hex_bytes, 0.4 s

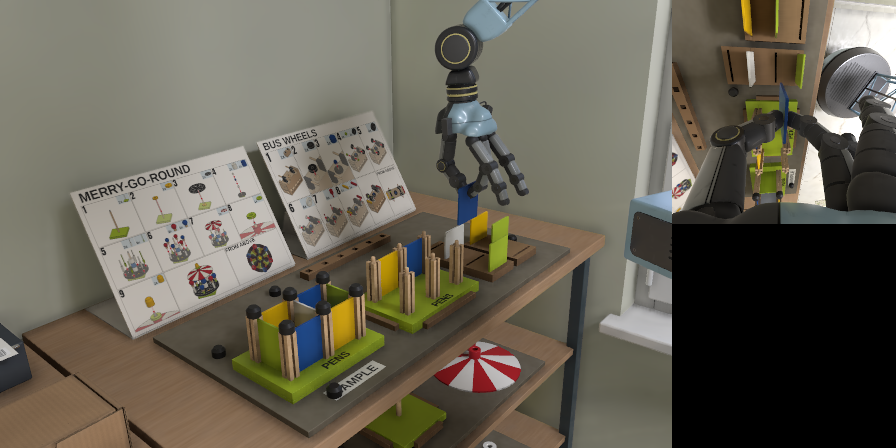R 246 416 1257, 7 100 -5, 71 -9 -69, 0, tips 0 -11 174, 30 104 172, 0 9 177, -30 98 175. Camera 627, -2 36 93, 100 5 0

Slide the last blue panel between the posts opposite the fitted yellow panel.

36F8C17D3800800801FFF8008008008007AC8308008008008007D5818
